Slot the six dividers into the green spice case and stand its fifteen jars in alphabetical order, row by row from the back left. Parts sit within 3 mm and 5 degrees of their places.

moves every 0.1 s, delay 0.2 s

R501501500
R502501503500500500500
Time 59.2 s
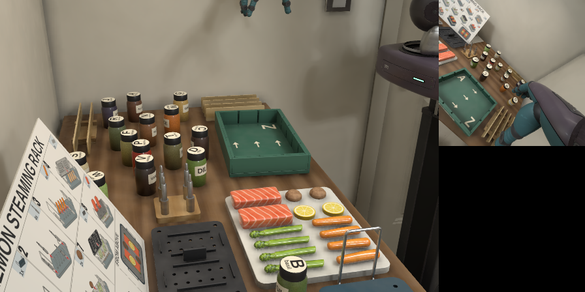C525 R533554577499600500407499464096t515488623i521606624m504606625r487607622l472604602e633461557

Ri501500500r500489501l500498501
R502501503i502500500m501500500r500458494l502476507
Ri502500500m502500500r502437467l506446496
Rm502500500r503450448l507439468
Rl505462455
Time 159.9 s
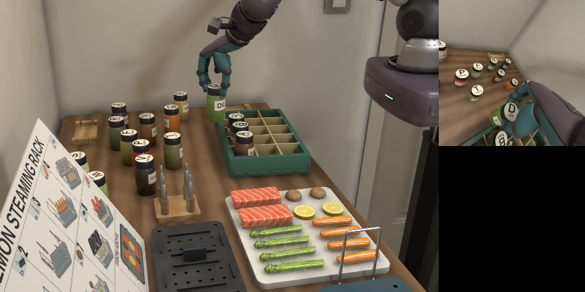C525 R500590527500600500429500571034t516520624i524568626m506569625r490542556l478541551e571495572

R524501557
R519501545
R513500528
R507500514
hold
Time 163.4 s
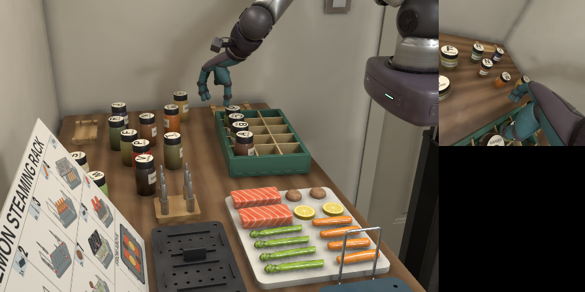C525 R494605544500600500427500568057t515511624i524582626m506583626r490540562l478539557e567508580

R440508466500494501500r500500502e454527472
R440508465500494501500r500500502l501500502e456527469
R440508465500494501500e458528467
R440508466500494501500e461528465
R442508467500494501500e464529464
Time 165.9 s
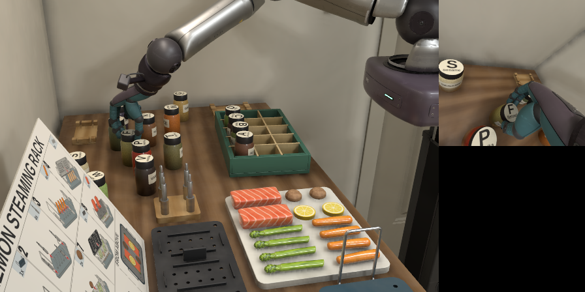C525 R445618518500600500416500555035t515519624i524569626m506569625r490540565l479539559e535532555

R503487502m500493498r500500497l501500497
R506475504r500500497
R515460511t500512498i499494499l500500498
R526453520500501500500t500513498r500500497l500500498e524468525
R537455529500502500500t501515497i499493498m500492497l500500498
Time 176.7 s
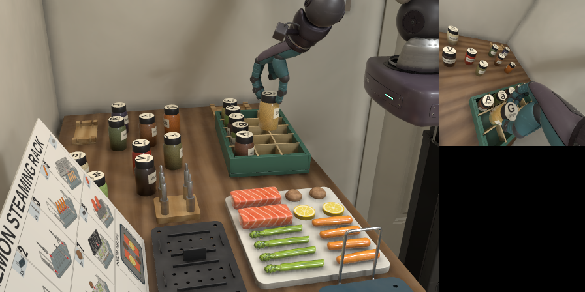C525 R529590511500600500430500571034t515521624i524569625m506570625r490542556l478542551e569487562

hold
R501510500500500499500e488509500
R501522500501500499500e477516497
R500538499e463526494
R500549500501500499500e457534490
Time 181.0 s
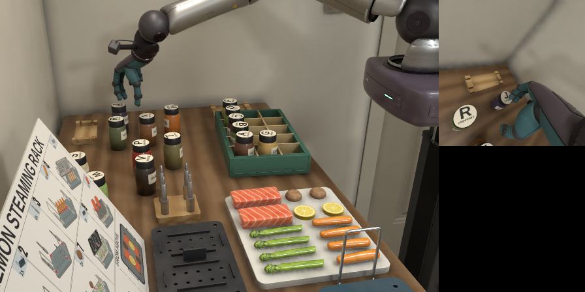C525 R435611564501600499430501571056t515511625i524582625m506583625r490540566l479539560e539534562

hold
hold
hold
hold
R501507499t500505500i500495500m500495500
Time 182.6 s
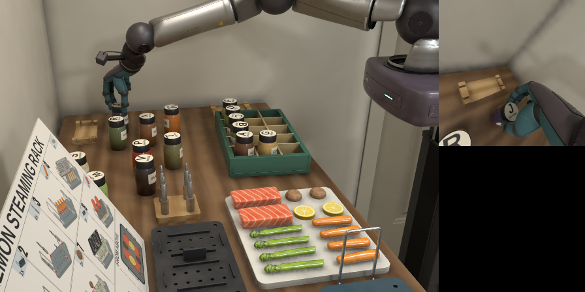C525 R430618567500600500430501571037t515517625i524569626m506570626r490540566l479539560e536541559

Ri499494499m500493498
R501497500i499493499m500492498r500500497l501500497
R502485499r500500497l501501498
R505470498t501515497l501501498
R513452495500500501500r500500497l500500498
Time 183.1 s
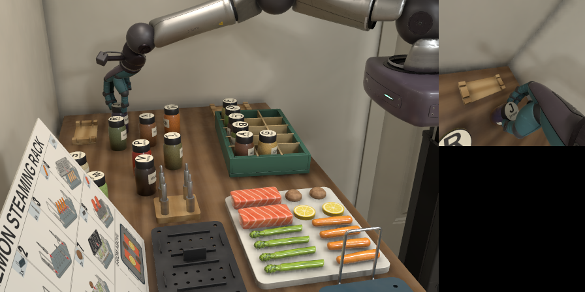C525 R430618567501600500430501571034t515521624i524569625m506570625r490540562l479539556e536540559

R523441491i499493498l500500498
R535442485t501516496r500501497l500500498
R547449480l500501498e533447522
R558462476e537450522
R565473473t501516497m500492497r499501499l500501499e539453520
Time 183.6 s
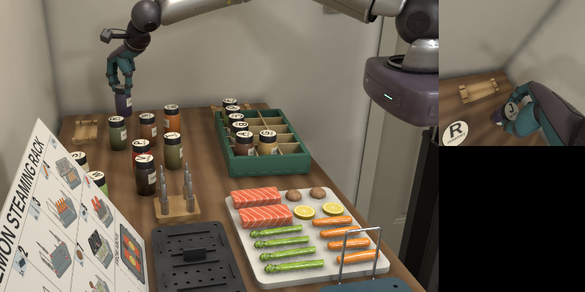C525 R437600564499600500430500571034t515521624i523569625m506570625r490541558l479540553e544523565

R569484472e538457516
R571491471e537461512
R572496470r500501499l500501499e535465508
R573498470e533467504
R572498470e532469502
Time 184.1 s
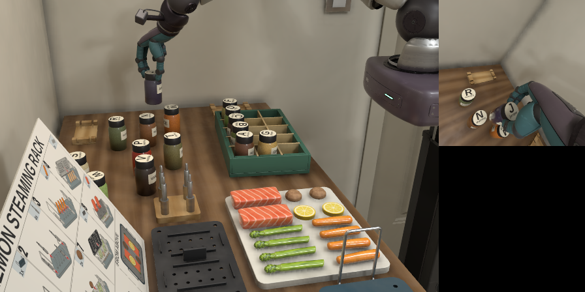C525 R462591553499600500430499571034t515521624i523569625m506570625r490542557l478541552e560505572

R572499470e530470499
R572499470e529472497
R572499470e528473494
R572499470e526474492
R572499470e525476490
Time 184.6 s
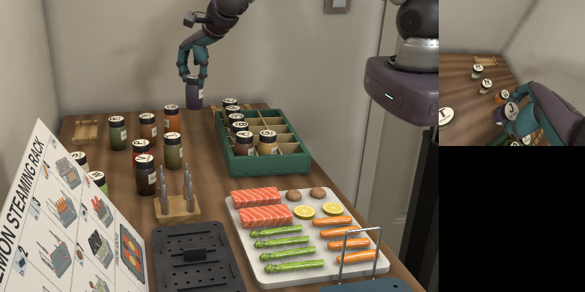C525 R490591541499600500430499571034t515521624i523569625m507570625r490542556l478542551e572493572

R572499470e523477489
R570499470e521479487
R561499474
R549500479
R532500487
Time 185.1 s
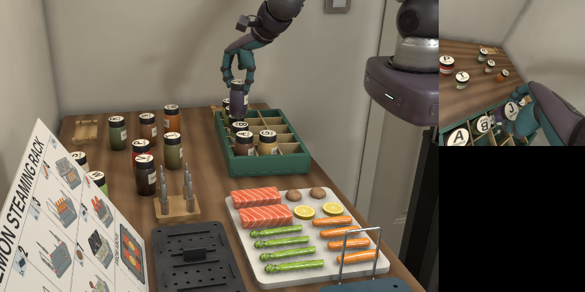C525 R518590530499600500430499571034t515521624i523569625m507570625r490542556l478542551e581484567

hold
hold
hold
hold
R501510499
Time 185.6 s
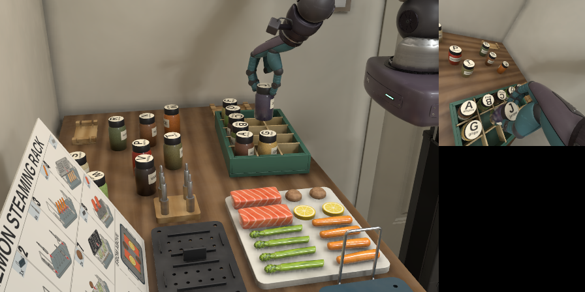C525 R528591525500600500430500572034t515521624i523569625m507570625r490542556l478542551e583481565

R500523500
R500539500500500499500e458529507
R500549500e449539508
R500552500e449544507
R501548500e455542504
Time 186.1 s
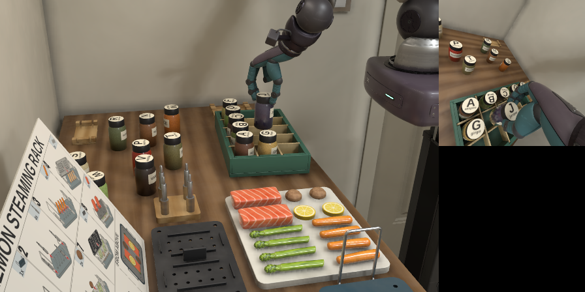C525 R528600525501600500430501572034t515521624i523569625m507570625r490542556l478542551e573488567

R502537499e467533502
R502525499e478523500
R502513500e489513500
hold
hold
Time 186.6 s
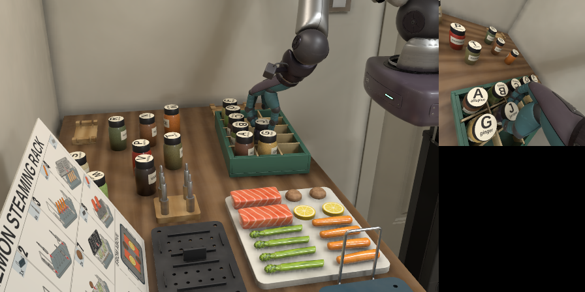C525 R528615525501600500430501571034t515521624i523569625m507570625r490542556l478542551e560501568

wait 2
R501501500t501508499i500496499m500496499
Rt501500500i500500501m500499500
R501499500t500498500i500502500m500502500
R501494500t500496500i500504500m500504500
R501483500t500490500i500512500m500511500r500499502l500499501
R499472501i500511500m500511500r500497503l501498504
R487468509t500495500m500507500r500499506l500499503e530473500
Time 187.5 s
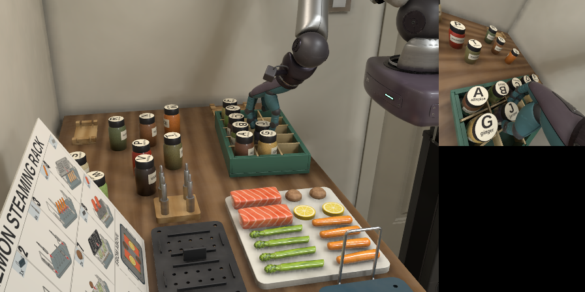C525 R528615525501600500430501572041t515517624i524573625m507574625r490542556l478542551e561499568

R473470517t499500500r500499504l501498505e530479504
R457482527t500501500r500500503l500500503e521492509
R448493532r500500502l500500503e509504512
R443502536r500500502l500500502e499513513
R441506537r500500502e493518513
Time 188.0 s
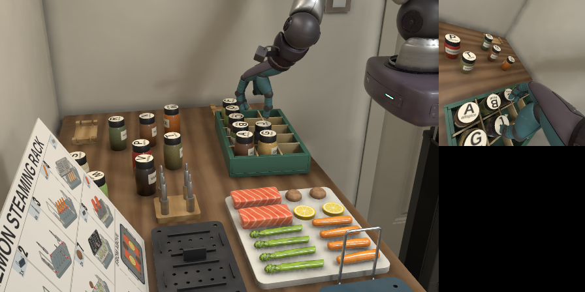C525 R519605531501600500430501572057t515511624i524582625m507583625r490540562l478540557e570493570

R441508538r500500502e489521511
R441508538r500500502l500500501e487523510
R441509538e485524508
R441509537501499501500e483526507
R442509537l501499501
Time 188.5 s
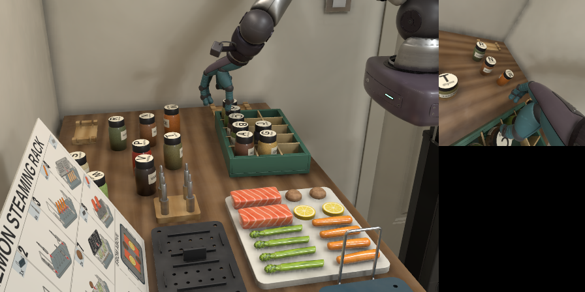C525 R495607545501600499430501571057t515511624i524582625m507583625r490540565l478540559e566501574

R444508536
R451507531
R461505524
R476503515
hold
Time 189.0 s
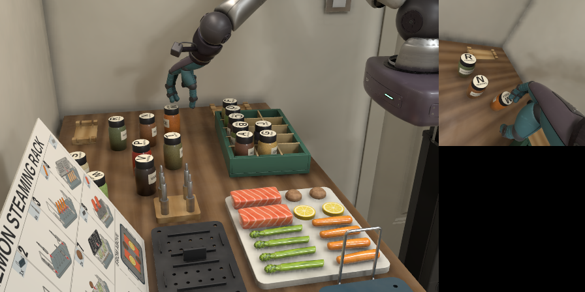C525 R473611559501600500430501571057t515511624i524582625m507583625r490540566l479539560e559511575

R497500503500500501500
hold
hold
hold
R499506500t500505500i500495500m500495500
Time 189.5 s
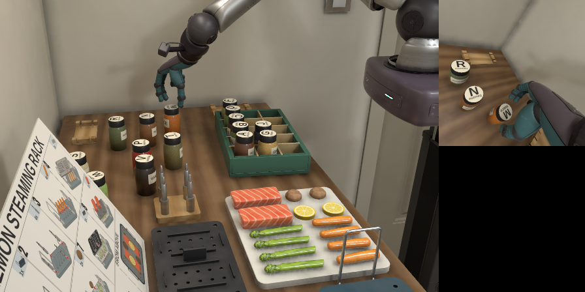C525 R468612562500600500429500571057t515511624i524582625m507583625r490540566l479539560e558512575

R498513500
R498518500t500505500i500495500m500495500
R499517500t500504500i500495500m500495500
R501513500t500504500i500495500m500495500e497511503
R501507500t500504500i500495500m500495500
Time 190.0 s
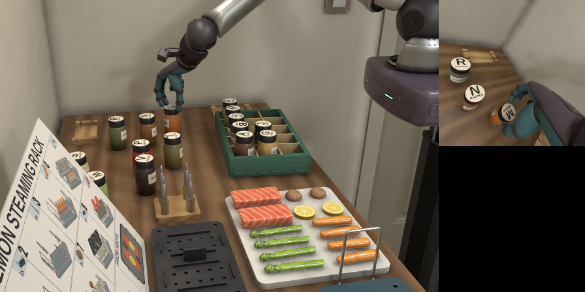C525 R467616562500600500429500571045t515517624i524576625m507576625r490540566l479539560e556515575

Rt500504500i500495500m500495500
Rt500504500i500495500m500495500
Rt500499500i500495500m500499500
Rt500504499i500499499m500498499
Rt501511498i499497499m500496498r500501498l500500498
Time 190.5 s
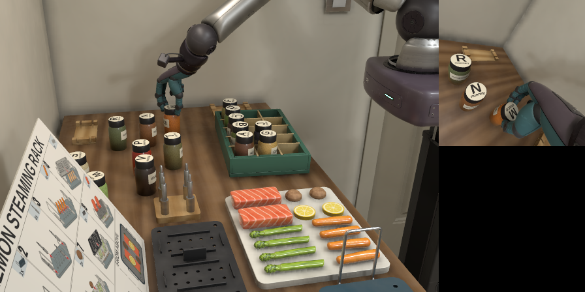C525 R467618563500600500429500571036t515519625i524570626m507571626r490540566l479539560e556517576

Rt501518497i499495499m500493498r500500497
R501498499t501517497i499493499r500500497l501500497
R502486499i499492499m499492498r500500497
R504472499i499491498r500500497l501501497
R509454497r500500497
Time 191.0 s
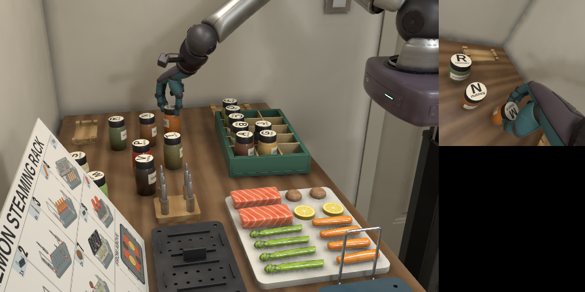C525 R467618562500600500429500571034t515522624i524570626m506571625r490540563l479539557e556517576

R515442495r500500497l500500498
R527439490r500501497l500500498e532457498
R538443485
R550455481500500500500r500501498l500501498
R558468477
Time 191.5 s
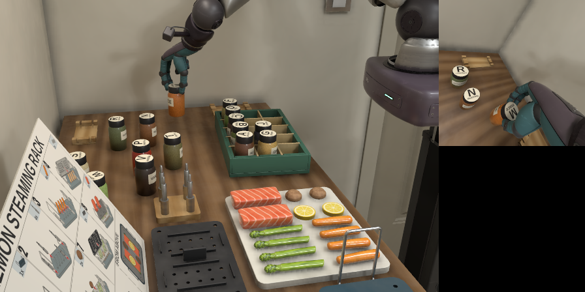C525 R474598560500600500429500571034t515521624i524570625m506570625r490541558l479540553e566502575

R564481475
R567491474r499501499l500501499e537468491
R569497474e535472490
R569501474e533475489
R569502474r500501499e532475485
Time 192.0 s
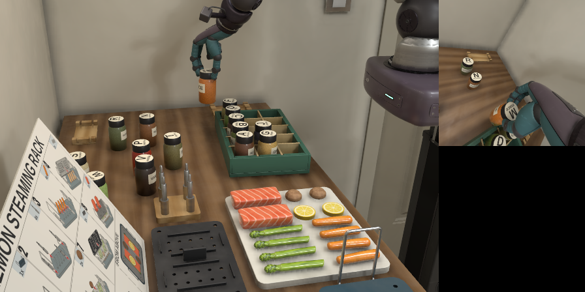C525 R498589550499600500430499571034t515521624i524570625m506570625r490542557l478541551e581487571

R567502474e530476483
R559502478e526480484
R547502482
R530501489
R516501494
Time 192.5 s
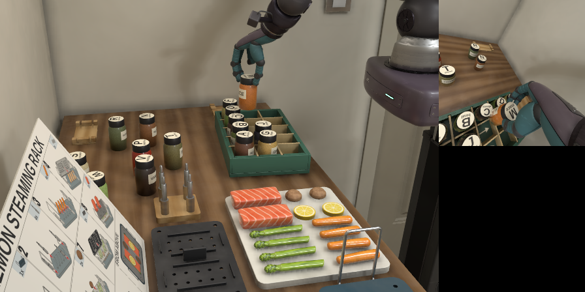C525 R522590541499600500430499571034t515521624i524570625m506570625r490543556l478541551e593478565

hold
hold
hold
R501510500
R500522500
R500539500
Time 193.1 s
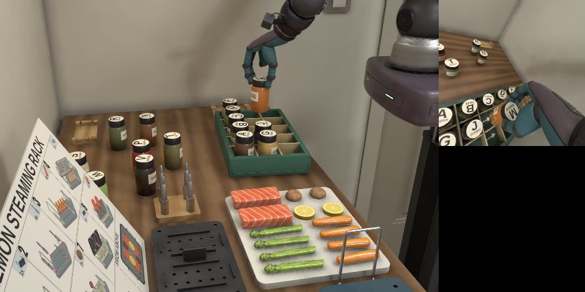C525 R526591540500600500430500571034t515521624i524570625m506570625r490543556l478541551e594477564

R499549500e450542525
R500552499e449547525
R501548499501500500500t500516496e455546521
R501536499
R502525499
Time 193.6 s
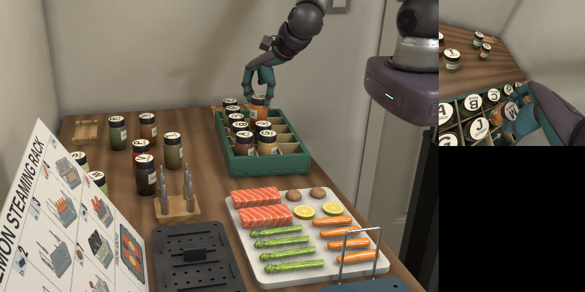C525 R526607540500600500430500571034t515521624i524570625m506570625r490543556l478541551e577492573

R501513500
R501506500500500500500
R501501500
hold
hold
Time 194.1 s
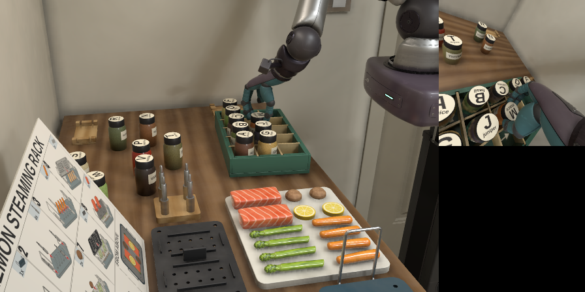C525 R526615540500600501430500571034t515521624i524569625m506570625r490543556l478541551e571498575

R501500500t500508499i499496499m500496499
Rt500501500i500500501m500499500
R501499500t500498500i500502500m500502500
R501495500t500496500i500504500m500504500
R500484500t500490500i500512499m500511500r500499502l500499502
R495473500m500510500r500497503l500499504
R478469501t501495500r500498506l500499503e517476489
R460472503i500502500r500499504l501499505e506487491
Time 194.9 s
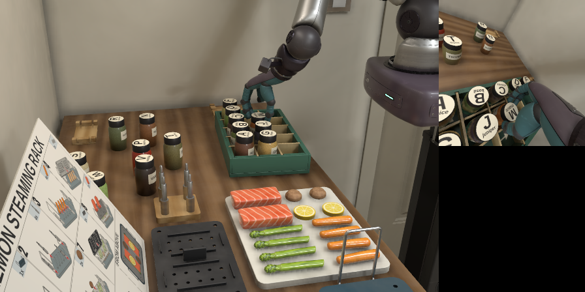C525 R526613540500600501430500571050t514513625i524578625m506578626r490542557l478541552e574494574

R443483505r500500503l501499504e491502495
R434493506t500501500r500500502l501499504e478513498
R430501506m501500500r500500502l500500502e469522499
R430505506r500500502e465527498
R430507505r500500502e464530497
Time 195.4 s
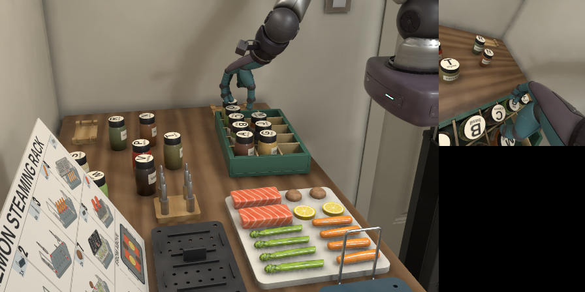C525 R508605541501600501430500571056t515511624i524582625m506582625r490540563l479539559e571494571

R430509506500500501500r500500502
R430509506
R430509506
R431508506
R432508505e466537487
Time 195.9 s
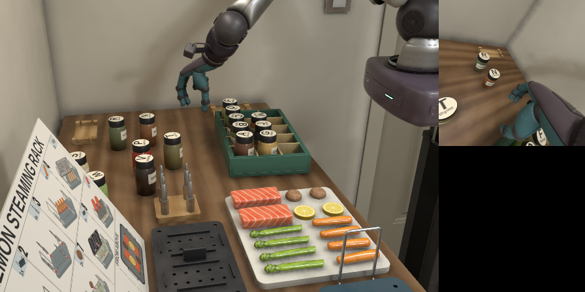C525 R479608544501600500430501571056t515511624i524582625m507582625r490540566l478539559e556506569

R442507505500500501500
R454506504
R471503503
hold
hold
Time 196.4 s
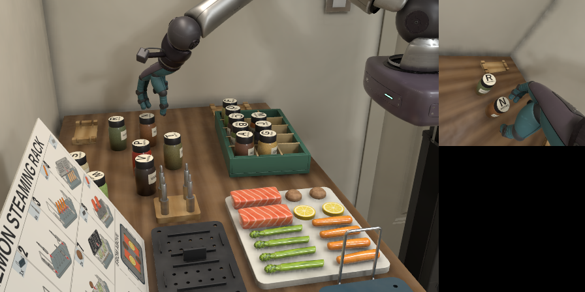C525 R455611546501600500430501571056t515511624i524582625m507582625r490540566l478539559e545518564

hold
hold
hold
R501507500t500505500i500495500m500495500
R501514500
R501518500t500505500i500495500m500495500
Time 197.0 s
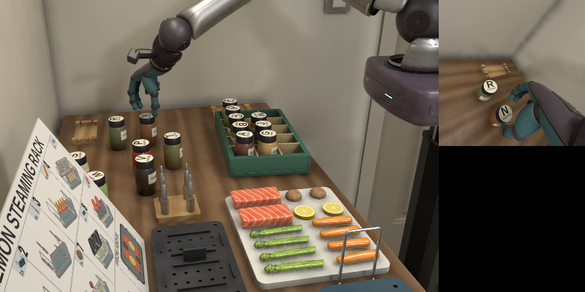C525 R453612546500600500430500571056t515511624i524582625m507582625r490540566l478539559e544519564

R501517500t500504500i500495500m500495500
R501512500t500504500i500495500m500495500
R501507500t500504500i500495500m500495500
Rt500504500i500495500m500495500
Rt500499500i500495500m500495500
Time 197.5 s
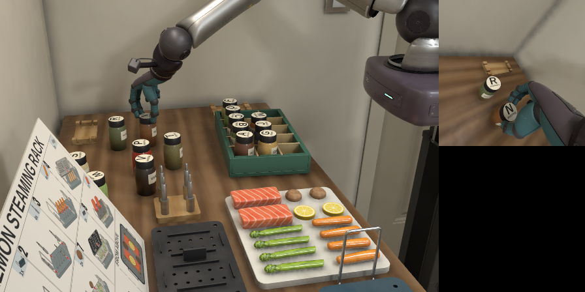C525 R453618546500600500430500571040t515518625i524573625m507573625r490540566l478539559e543522563

Rt500499500i500495500m500499500
Rt500507499i500499500m500498499
Rt501515497i499498499m499496498r500500498l501500498
Rt501519496i499495498m499493497r500500497
R501498500r500500497l501500497
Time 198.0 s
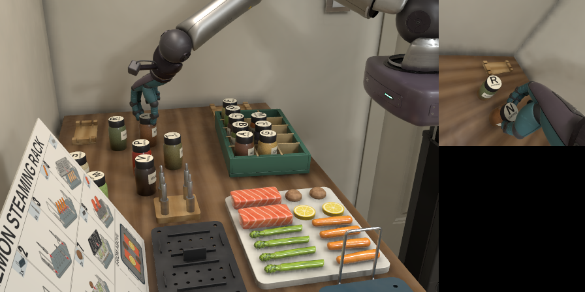C525 R452618546500600500430500571036t515519625i524569626m507570625r490540566l478539559e543523563

R502488500i499492498m500491497r500500497
R504474500m500491498r500500497l501500498
R511457501r500500497l500500498
R519446502
R531444504r500501497l500500498e532459512
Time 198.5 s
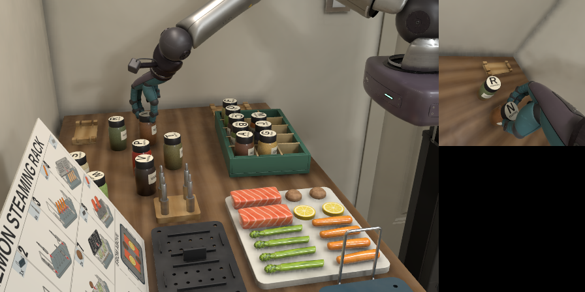C525 R453614546500600500430500571034t515521624i523570625m506570625r490540561l479539555e545518564

R542449504e538458514
R553459506r500501498l500501498
R561469506
R566480507r499501499
R568488507
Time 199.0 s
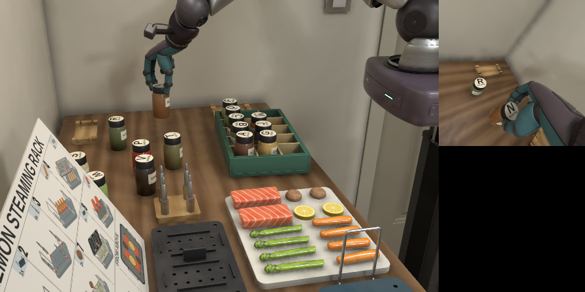C525 R467595548499600500430499571034t515521624i523570625m506570626r490541558l479540553e560501569

R570494508r500501499l500501499e549469508
R570497508e549472506
R571498508e550473503
R570498507r499501499e551472498
R570499507e552473493
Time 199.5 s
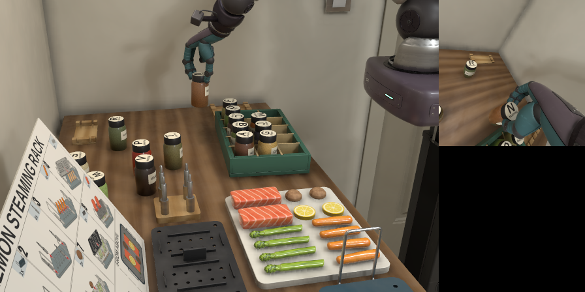C525 R493591551499600500430499571034t515521624i523570625m506570626r490542557l478541551e580488572

R568499507e552474489
R559499506
R547499505
R530500502
hold
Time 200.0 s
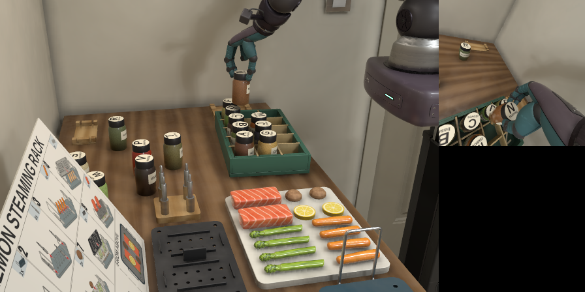C525 R519590553499600500430499571034t515521624i523570625m506570626r489542556l478541551e599478568

hold
hold
R501499500
hold
R501501500
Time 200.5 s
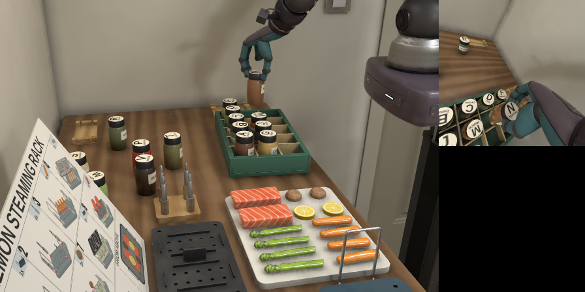C525 R525590554500600500430500571034t515521624i523570625m506570626r489542556l478541551e601477566

R500510500501500499500
R500522500
R499537499502500499500e464530527
R499549499502500499500e455541533
R500551499502500499500e455546532
R500547499e461544527
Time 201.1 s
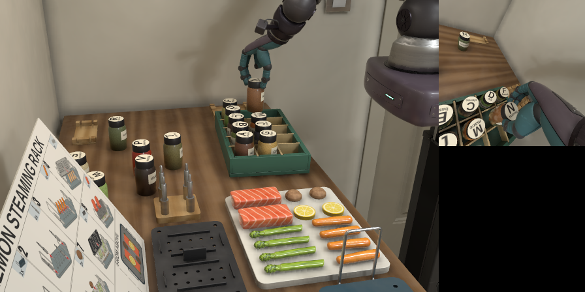C525 R524600554501600502430500571034t515521624i523570625m506570626r489542556l478541551e593484573

R501536499e472535519
R501525499
hold
Rt500516497m500491497r500501500
R501501500
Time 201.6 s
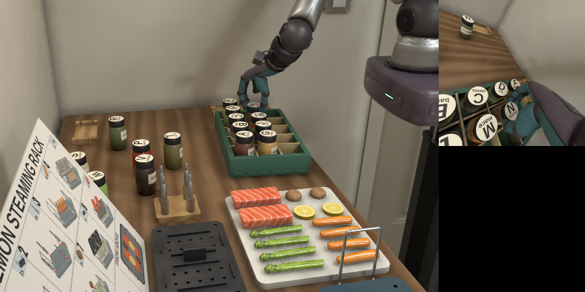C525 R524614554502600503430500571034t515521624i523570625m506570626r489542556l478541551e581497581

hold
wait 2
R501500500t500508499i500496500m500496499
Rt501500500i500499500m500499500
R501498499t500498500i500502500m500502500
R501494499t500496500i500505500m500504500
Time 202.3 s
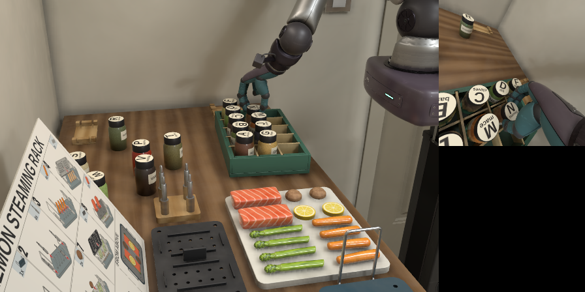C525 R524615554502600503430499571035t514520624i524570625m506570626r490543556l478541551e581498581

R501482499t500491500i500512500m500512500r500499502l500499501
R499471498t500491500r500500504l500499504
R486467489t500495500r500499504l500499503e508475481
R471470477t500499500r501497504l501499505e491486481
R455482467r500498504
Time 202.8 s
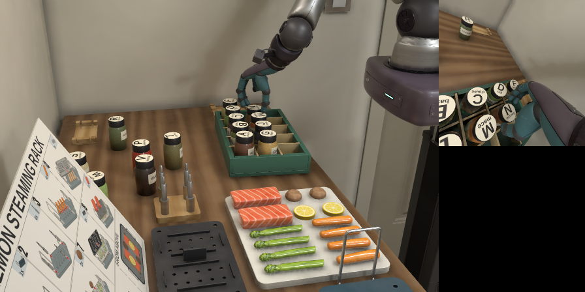C525 R524609554502600503430499571056t515511625i524581625m506582626r490542559l478540554e584491577

R447493460499500500500r500499505l501499504
R443502457l500500502
R442506456499500501500e443528482
R442507456r500500501l500500501e444531480
R442508456
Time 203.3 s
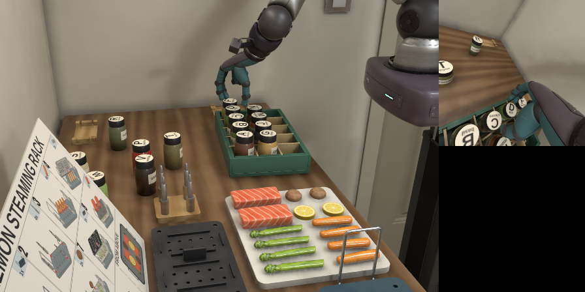C525 R505604541502600502430500571057t515511625i524582625m506583626r490540565l478539559e568495570

R442508456499500501500
R442508455
R442508456e456532467
R443508456e459533464
R443507457499500501500e462534462
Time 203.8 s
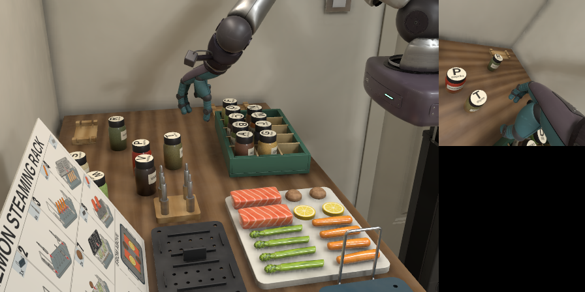C525 R482608523501600501430500571057t515511625i524582625m506583626r490540566l478539560e548508560

R444507458e465533459
R452506463e471531463
R462505471e478525468
R476503481
hold
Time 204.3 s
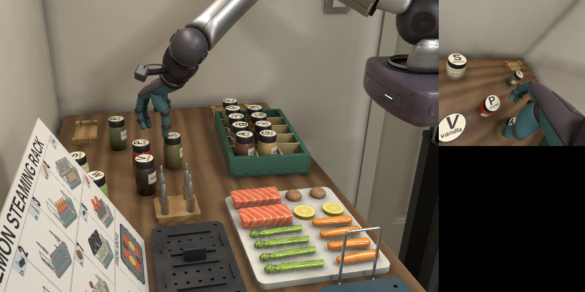C525 R460611507501600500430501571057t515511625i524582625m506583626r490540566l478539560e535520545

hold
hold
hold
hold
R500507501500500501500t500505500i500495500m500494499
R500514501
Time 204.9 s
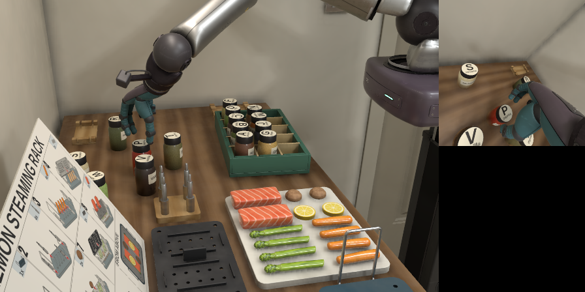C525 R455611503501600500430500571057t515511625i524582625m506583626r490540566l478539560e533522542

R501518501i500495500m500495500
R501517500t500504500i500495500m500495500
R501512500t500504500i500495500m500495500
R501507500t500504500i500495500m500495500
Rt500504500i500495500m500495500
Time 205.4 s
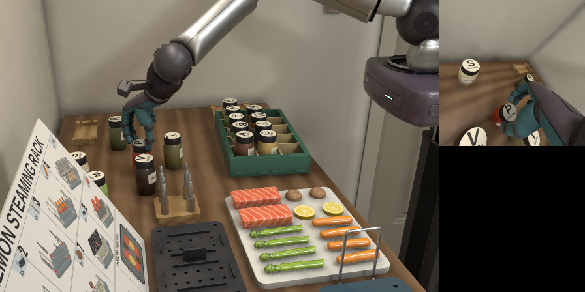C525 R455617503500600500430500571042t515517625i524574625m506574625r490540566l478539560e532525541

R501501501t500505500i500495500m500495500
Rt500500499i500495500m501500500
Rt500504499i500499499m500499499
Rt501510498i499497499m500496498r500500498l501500498
Rt501517497i499496499m500493498r500500497
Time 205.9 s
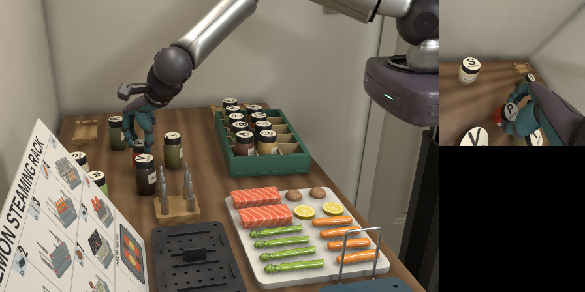C525 R455618503500600500430500571037t515518624i524569625m506571625r490540566l478539560e532525541

R501497500t501513498m500495499r500500497l501500497
R501486500t501511498r500500497
R501472501m500494498r500500497l501500497
R502453502i499494499r500500497
R505439505
